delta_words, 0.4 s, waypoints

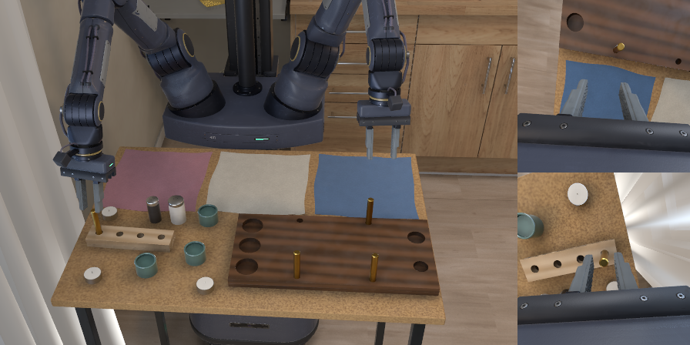R -408 915 1082, -7 97 -24, -96 0 27, 28. L 252 849 1160, 0 97 -26, -100 0 0, 43. Base. Camera 1026, -2 61 79, 100 3 0

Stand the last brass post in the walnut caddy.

R down 44 near 2 L right 0 B500500500
